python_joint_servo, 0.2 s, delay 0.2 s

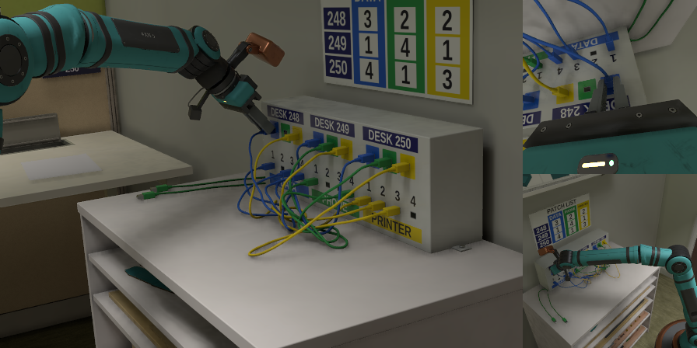R joints -18 18 81 -30 49 49, 942 199 145, 63 -20 -75, 29 96 0, 13. Camera -193 -963 436, 67 70 -24, 71 -70 -6
arm.servo_j([-0.317, 0.315, 1.417, -0.531, 0.857, 0.852])
arm.gripper.move(0.013)

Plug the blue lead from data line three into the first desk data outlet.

arm.servo_j([-0.317, 0.314, 1.417, -0.531, 0.859, 0.852])
arm.gripper.move(0.028)
